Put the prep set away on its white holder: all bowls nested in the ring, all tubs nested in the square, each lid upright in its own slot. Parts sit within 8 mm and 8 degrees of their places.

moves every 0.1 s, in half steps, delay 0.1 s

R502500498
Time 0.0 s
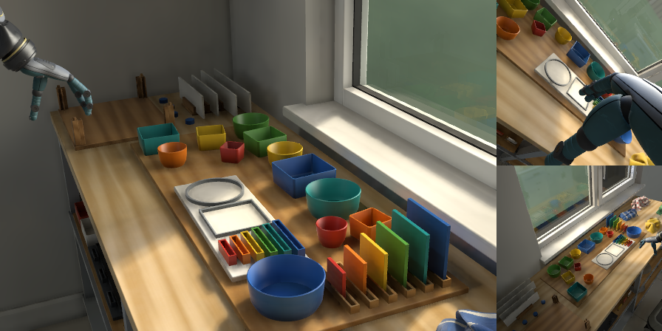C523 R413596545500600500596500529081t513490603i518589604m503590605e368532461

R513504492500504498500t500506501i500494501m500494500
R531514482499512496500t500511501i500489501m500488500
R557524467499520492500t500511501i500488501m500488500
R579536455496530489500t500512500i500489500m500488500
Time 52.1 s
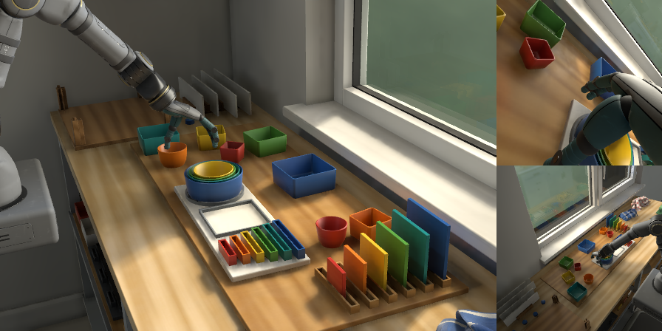C523 R466638605501600498599499514081t513485601i518594601m503594603e399540554

R445518598504468499500
R446516593504470499500
R455512577504478499500
R467508555502486500500
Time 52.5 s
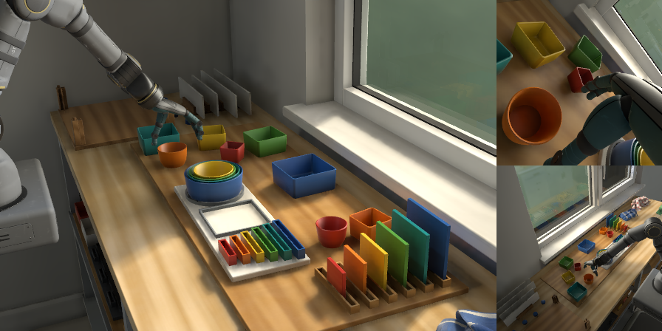C523 R456641623501600500594499533081t513485601i518594601m503594603e401542560

R483504530
hold
R500500502
hold
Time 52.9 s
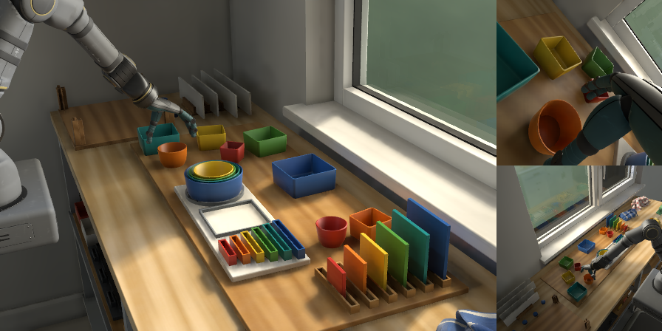C523 R452642629502600500593498537081t513485601i518594601m503594603e401544563

hold
R500510498500498502500t500505502i500496502m500495502
R500524498
R500532498i500496503m500496502
R500530500t500501501i499500500m500501500
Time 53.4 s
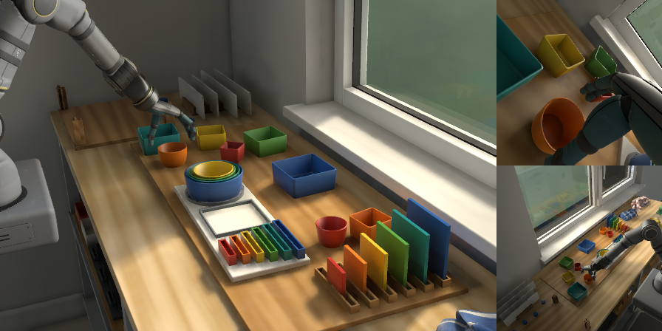C523 R452645629501600500593499538081t513488602i518591603m503590605e402545564

R500520500t500504501i500497501m500499500
Rt500501501i500499501m500499500
Rt500503501i500497501m500497501
Rt500497499i500501500m500500501
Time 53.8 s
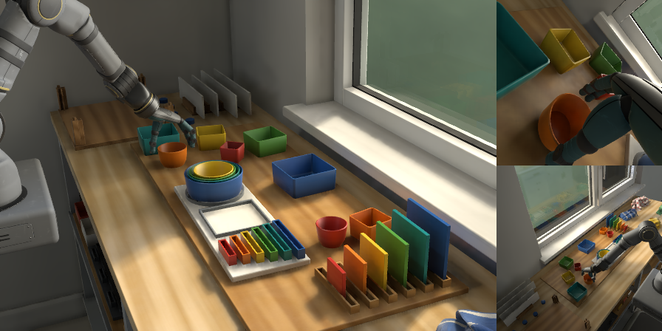C523 R452648629501600501593499538081t513491603i518589604m503589605e404546566

Rt500502500i500499500m500499500
Rt500499500i500501500m500501500
Ri500499500m500498499
Rt500505501i500498501m500496500
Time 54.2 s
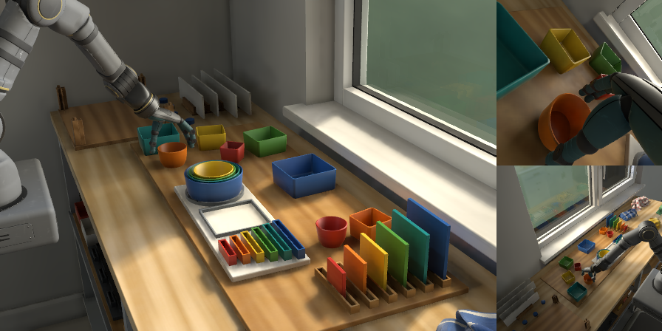C523 R452648629501600501593499538081t513491603i518589604m503588605e404546566

Rt500509501i500497501
Rt500504501m500495500
Rt500505500i500494500m500495500
Rt500505500i500495500m500495500
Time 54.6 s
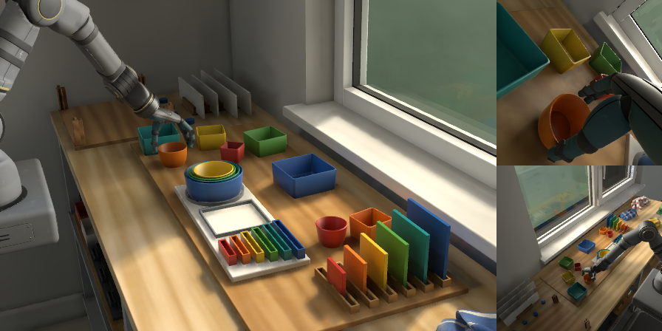C523 R452648629501600501593499538076t513496605i518586605m503583605e404546566

Rt500504500i500495500m500495500
Rt500499500i500495500m500499500
Ri500494500
Rt500501500i500499500
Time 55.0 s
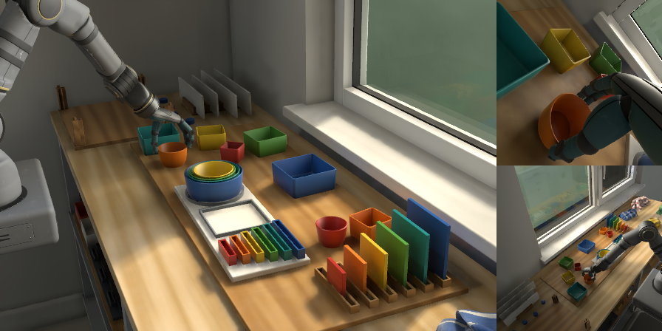C523 R452648629501600501593499538070t513497604i518579605m503580605e404546566

Rt500509501i500499501m500498500
Rt500514501i500497501m500496500
R502496498t500515501i500492501m500495500
R502484498
